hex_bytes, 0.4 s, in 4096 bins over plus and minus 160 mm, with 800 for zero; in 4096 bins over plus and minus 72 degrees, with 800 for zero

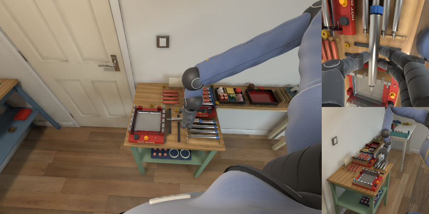R 139 709 475, 2 96 27, -5 28 -96, 15, tips 0 -23 176, 15 15 178, -15 15 178. Base. Head -19 51. Camera 868, 0 78 63, 100 0 0

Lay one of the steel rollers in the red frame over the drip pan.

43062E91F8067F9805FE4800800800800800800800800800800800800800800
